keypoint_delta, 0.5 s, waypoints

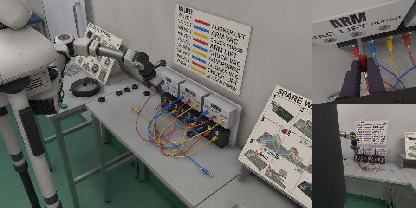R 15 760 1270, 39 87 31, 62 0 -79, 13. Camera 917, 0 55 83, 100 1 0

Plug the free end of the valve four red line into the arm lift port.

R525500521508500490493500509
